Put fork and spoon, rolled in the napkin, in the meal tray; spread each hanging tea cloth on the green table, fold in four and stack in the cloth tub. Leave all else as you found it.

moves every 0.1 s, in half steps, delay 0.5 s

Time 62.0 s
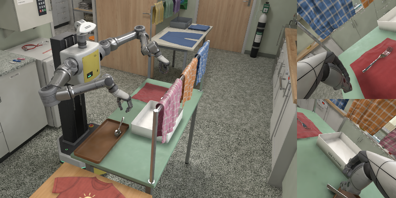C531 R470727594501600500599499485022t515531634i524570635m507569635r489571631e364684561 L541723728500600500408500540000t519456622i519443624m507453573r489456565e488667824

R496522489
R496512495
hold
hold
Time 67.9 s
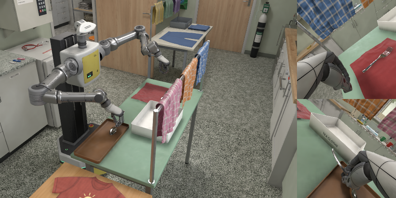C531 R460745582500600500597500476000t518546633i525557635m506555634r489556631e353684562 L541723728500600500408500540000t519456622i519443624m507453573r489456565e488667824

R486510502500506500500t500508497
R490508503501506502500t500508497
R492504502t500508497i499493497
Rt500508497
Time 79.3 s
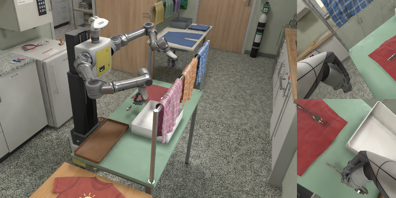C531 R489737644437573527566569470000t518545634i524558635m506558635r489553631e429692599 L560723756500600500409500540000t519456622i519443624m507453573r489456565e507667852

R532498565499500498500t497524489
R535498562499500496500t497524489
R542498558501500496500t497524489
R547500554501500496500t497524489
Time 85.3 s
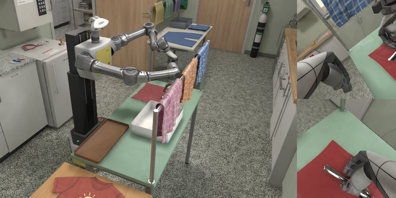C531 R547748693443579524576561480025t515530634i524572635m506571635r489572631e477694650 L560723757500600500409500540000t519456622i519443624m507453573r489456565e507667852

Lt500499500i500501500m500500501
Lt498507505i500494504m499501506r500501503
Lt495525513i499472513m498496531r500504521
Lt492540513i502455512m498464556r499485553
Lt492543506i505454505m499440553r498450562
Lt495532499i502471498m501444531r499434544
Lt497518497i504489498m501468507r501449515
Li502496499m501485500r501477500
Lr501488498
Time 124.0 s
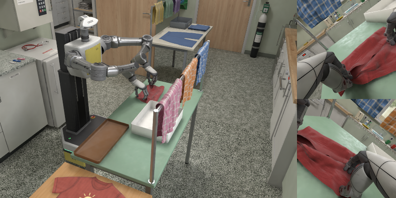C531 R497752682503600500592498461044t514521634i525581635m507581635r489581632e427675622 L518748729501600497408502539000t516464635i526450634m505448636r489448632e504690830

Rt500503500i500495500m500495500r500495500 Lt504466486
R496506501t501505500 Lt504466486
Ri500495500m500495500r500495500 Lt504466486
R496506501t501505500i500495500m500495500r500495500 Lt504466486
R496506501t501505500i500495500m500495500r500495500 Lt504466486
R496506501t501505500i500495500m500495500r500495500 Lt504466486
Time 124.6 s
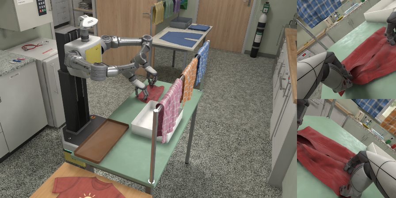C531 R497752682502600500592498461042t514521634i525580635m507580635r489580632e427675622 L518748729501600497408502539000t516464635i526450634m505448636r489448632e504690830

R496506501t501505500i500495500m500495500r500494500 Lt504466486
R496508499t501505500i500495500m500495500r500494500 Lt504466486
R494508500t501506500i500495500m500494500r500494500 Lt504466486
Rt501506500i500494500m500494500r500494500 Lt504466486
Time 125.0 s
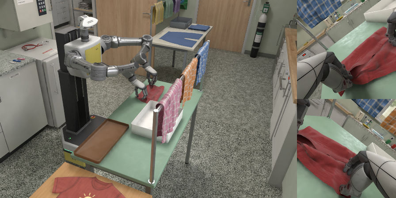C531 R496752682502600500592498461033t514524634i525573635m507573635r489573632e427675622 L518748729501600497408502539000t516464635i526450634m505448636r489448632e504690830

R496508501t501506500i500494500m500494500r500494500 Lt504466486
R496508501t501507500i500494500m500494500r500494500 Lt504466486
R496508501t501507500i500494500m500494500r500494500 Lt504466486
R494508502t501508500i500494500m500494500r500494500 Lt504466486
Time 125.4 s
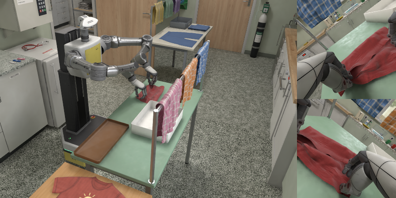C531 R496752682502600500592498461024t515527635i525567636m507567636r489566632e427674622 L518748729501600497408502539000t516464635i526450634m505448636r489448632e504690830

Rt501508499i499494499m500494499r500494500 Lt504466486
R496508499t501509499i499493499m500494499r500494500 Lt504466486
R496508499t501508500m500494500 Lt504466486
R496508499t501507500i500496499 Lt504466486
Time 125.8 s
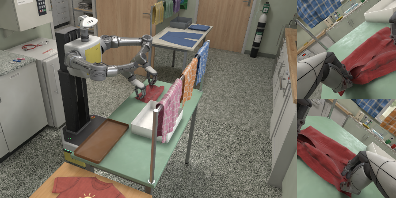C531 R495752683502600500592498461013t515531635i525560636m507560636r489559632e427674622 L518748729501600497408502539000t516464635i526450634m505448636r489448632e504690830

R496508499t501506498m499498499 Lt504466486
Rt502518494i498490496m499493497 Lt504466486
Rt503528489i496485494m499490495 Lt504466486
Rt504532486i495484492m499489494 Lt504466486
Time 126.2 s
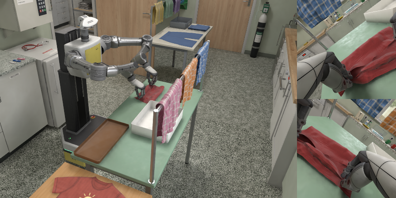C531 R495752683502600500592498461000t516538635i525554636m507554636r489552632e427674622 L518748729501600497408502539000t516464635i526450634m505448636r489448632e504690830

Rt504531486 Lt504466486
Rt504531486i497484492 Lt504466486
Rt504531487m498489495 Lt504466486
Rt504530487 Lt504466486
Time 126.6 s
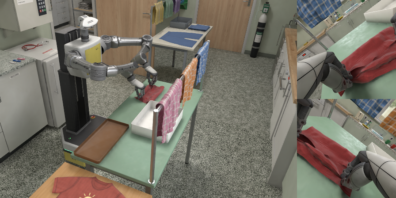C531 R495752683503600500592497461000t517540635i525552635m507553636r489551632e427674622 L518748729501600497408502539000t516464635i526450634m505448636r489448632e504690830

R497506499t504530487 Lt504466486
R497502499t504530487 L498496501t504466486
R497496499t504530487 L498494501t504466486
R497486499t504530487 L499490498t504466486
R500476500t504530487 L499486498t504466486
R502468499t503529487 L500482500t504466486
R506466498t503529487 L500480500t504466486
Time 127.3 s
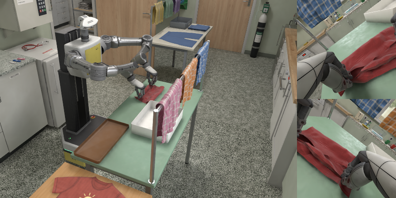C531 R495752683503600500592497461000t517541635i524553635m508553636r489551632e427674622 L518748729501600497408502539000t516464635i526450634m505448636r489448632e504690830

R509464495t503529487 L502478499t504466486
R511466494503500503500t503529487 L505476496501500504500t504466486
R512468492506500504500t503529487 L511476494502500506500t504466486
R516470491506500506500t503529487 L514476491502500508500t504466486
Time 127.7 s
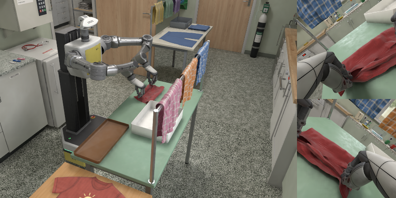C531 R495749683503600500592498461000t517542634i524553635m508553637r489551632e426672622 L518746729501600497408502539000t516464635i526450634m505448636r489448632e504689830

R520474489506500506500t503529487 L516476491502500508500t504466486
R523478488506500506500t503529487 L520478489503500510500t504466486e503474484
R527482485505500509500t503529487 L523482488504500511500t504466486
R529484484506500511500t503529487 L527486487504500511500t504466486
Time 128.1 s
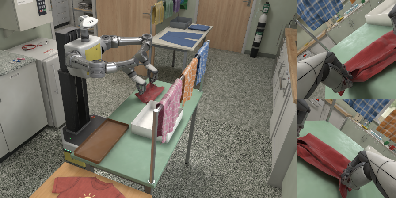C531 R497742682501600501592499461000t517542634i524553635m508553637r489551632e425668621 L519741728500600497408501539000t516464635i526450634m505448636r489448632e504686829

R529488486506500513500t503529487m498490494 L529488486504500513500t504466486
R529490486506500513500t503529487 L529490486504500513500t504466486
R531492486506500513500t503529487 L529492486506502513500t504466486
R531494486506498513500t503529487 L529496486506502513500t504466486
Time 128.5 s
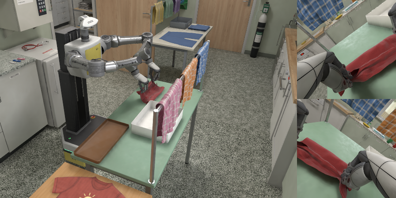C531 R502737680496600505592505461000t517542634i524553635m508553637r489551632e425667621 L523737726493600500408494539000t516464635i526450634m505448636r489448632e505681827

R531498486506498513500t503529487 L530498488506500513500t504466486
R531504486506500513500t503529487 L527502487506500511500t504466486
R529508486506500511500t503529487 L528506489506500511500t504466486
R529510486504500511500t503528487 L527510487504500513500t504466486
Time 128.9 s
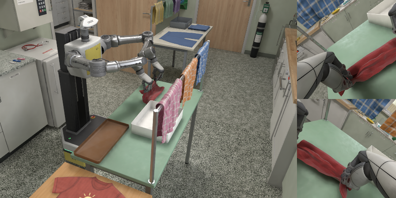C531 R508735677487599510591516461000t517542634i524553635m507552636r489551632e427668623 L529735724483599503409484539000t516464635i526450634m505447636r489448632e506679822

R527512487504500513500t503528487 L528512489504500513500t504466486
R528514489506500513500t503528487 L526514489506500513500t504466486
R528516489506500511500t503528487 L526516489506500511500t504466486
R523520488506500511500t503528487 L523518488506500511500t504466486
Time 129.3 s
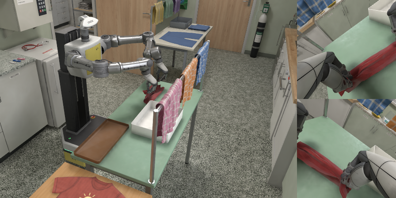C531 R514735674477596514589527463000t517542634i524553635m507552636r489551632e432671627 L535736721474596507412473539000t516464635i526450634m505447636r489448632e507678815

R522522489504500511500t503528488 L520520489506500511500t504466486
R518524492503500510500t503528488 L516520493505502509500t504466486
R513522496502500508500t503528488 L515520495502500508500t504466486
R508518498502500506500t503528487 L510516497501500504500t504466486
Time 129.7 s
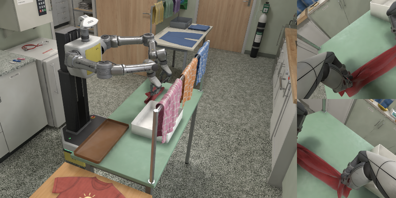C531 R520738672468593518586536465000t517543634i524553635m507552636r489551632e437676632 L540739719465593511415463538000t516464635i526450634m505447636r489448632e508680808

R505512496t503528487 L505512496501500504500t504466486
R502506499501500502500t503527487 L501506497t504466486
Rt503527487 Lt504466486
R498498501t503527487 Lt504466486
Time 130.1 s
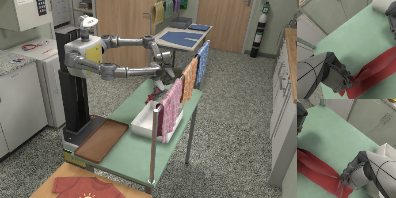C531 R525743670460590521583544466000t517543634i524554636m507552636r489551632e442680637 L545743717458589515419455537000t516464635i526450634m505447636r489448632e508683801

Rt503527487 Lt504466486
Rt503528488 Lt504466486
Rt503528488 Lt504466486
Rt503528488 Lt504466486
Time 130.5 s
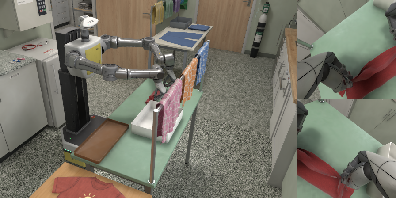C531 R526745669458588521582547466000t517543634i525554636m507552636r489551632e443682638 L546745716455588515420453536000t516464635i526450634m505447636r489448632e508684799

R500500500t503527487 L500500500t504466486
R502502499501500502500t503527487 L500502500501500502500t504466486
R504506499503498503500t503527487 L502506499501500504500t504466486
R504510499504498505500t503527487 L504510499504500505500t504466486
R505512496502500506500t503527488 L505512496504500505500t504466486
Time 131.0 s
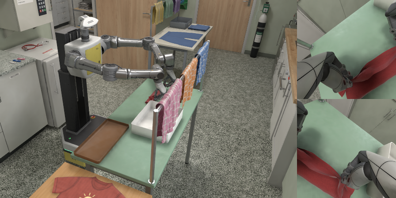C531 R526745669458588521582547466000t517544634i525554636m507552636r489551632e443682638 L546745716455588515420453536000t516464635i526450634m505447636r489448632e508684799

R505512496502500506500t503527488 L503510497502500506500t504466486
R503508497502500506500t503527488 L502506499502500506500t504466486
R502504499t503527488 L502504499t504466486
Rt503527488 Lt504466486
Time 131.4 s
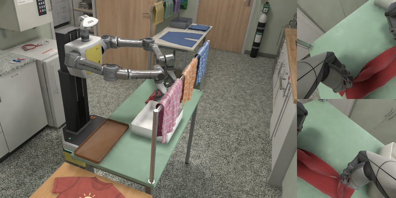C531 R527747669456587522581549468000t517543634i525554636m507552636r489551632e445683640 L547747716453587516421451536000t516464635i526450634m505447637r489448632e508685797

Rt503527488 Lt504466486
Rt503527488 Lt504466486
Rt503527488 Lt504466486
Rt503527488r500501500 Lt504466486m500510494
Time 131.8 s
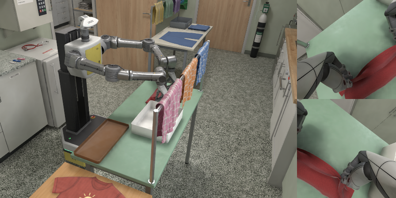C531 R528749668453585524579553468000t517544634i525554636m507552636r489551632e447685644 L548749716450585518423447535000t516464635i526450634m505447637r489448632e508686793

Rt501518492i498490496m499498497r500506500 Lt503475491i497505498m501503497r499494501
R500498500t499498498i500508500m500513499r500517501 L500498500t500495497i499489501m501485501r499485501
Rt497481500i501520501m500527502r500526500 Lt498512499i500476502m500481500r500476500
R500498500t496478501i501523500m500522501r500521500 L500496500t497517500i501476501m500478499r500482499
R499496498t497480501i500519499m500514499r500511499 L500496500i500483499m500484498r501491499
R499496498t499492500i499509499m500505498r500505499 L501496497t499507500i499491499m500492499r500493499
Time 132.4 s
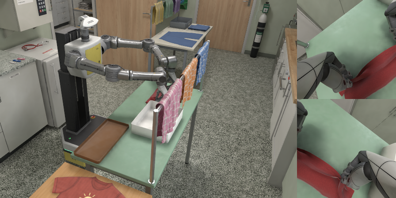C531 R528749668453585523579553468000t517543634i525554636m507552636r489552632e447685644 L548749715450585518423447535000t516464635i525450634m506447637r489448632e508686793

R499496498i499502499 Lr500495500
R500498500r500502500 L500496500i500498500
R500496500 L500496500
R500496500 L500496500
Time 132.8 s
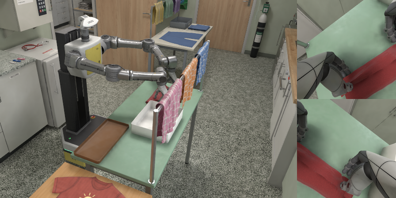C531 R529749668453585523579553468036t514524634i526576636m506576636r489577632e448685645 L549749715450585518423447535035t514476635i526425636m507424635r489426631e507686793

R499496498 L500498500
R499498498 L500496500
hold
hold
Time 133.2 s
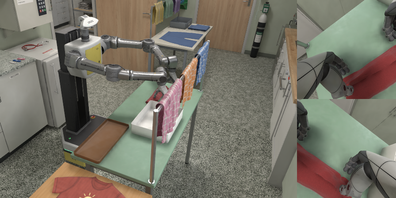C531 R530748667453585523579553468040t514522634i525578635m507579635r489579631e448685645 L549748715450585518423447535040t514477634i525422635m506421635r489421631e507686792

L498498501
hold
R498496501
R502494499499500498500 L502496499499500498500
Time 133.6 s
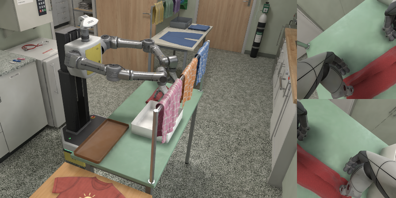C531 R530748667453585523579553468040t514522634i525578635m507579635r489579631e448685646 L550748715450585518423447535040t514477634i525422635m506421635r489421631e507686791

R506490498499500496500 L507492496499500496500e498494488
R513486496497500490500 L512484492497500490500
R519480494494500487500 L518478490494500487500
R516472497491502480500 L515474493491500480500
R507468502489502472500 L505470496487498473500
R496466506488502468500 L494468502486498469500
R489470512487502466500 L487468504486498469500
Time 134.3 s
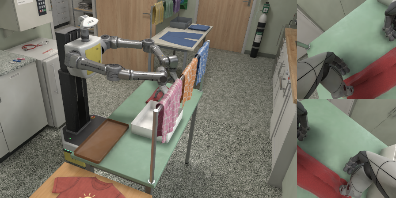C531 R532747666454586523580551468040t514522634i525578635m507579635r489579631e449684646 L551747714452586517422449535040t514477634i525422635m506421635r489421631e507684791

R483472518487502466500 L479474507486498469500
R476476523488500468500 L472478511484500470500
R470480524491500473500 L467482515485500473500e496498554
R468484523493500477500e477474480 L465484516489500478500e497502543
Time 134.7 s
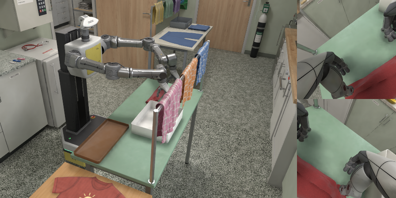C531 R535743666469593517586536464040t514522634i525578635m507579635r489579631e444679640 L555743712466593511414464538040t514477634i525422635m506421635r489421631e508682798

R472488518494500483500 L472488511493498485500e497508530
R481492513497500490500 L479494507495500491500e499508515
R490498508499500496500 L489498504497500497500
hold
